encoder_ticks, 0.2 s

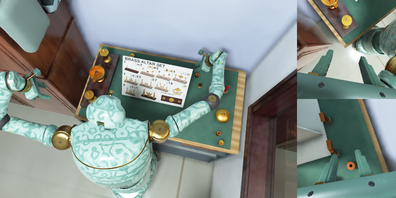R joints 108 69 -95 55 -88 100 -116, 576 -520 117, 18 47 -86, 93 -36 -1, 38. L joints 143 73 -65 115 -111 157 -71, 342 311 410, 13 -29 -95, -92 -39 -1, 58. Torso joints 168. Base. Camera -115 -197 1444, 35 0 -94, -6 -100 -2
3278,2832,962,2679,1049,3188,730,38,3678,2884,1305,3356,782,3832,1246,58,168,0,0,2048

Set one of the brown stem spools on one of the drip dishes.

3208,2852,983,2669,1109,3108,755,38,3678,2884,1305,3356,782,3833,1246,58,168,0,0,2048
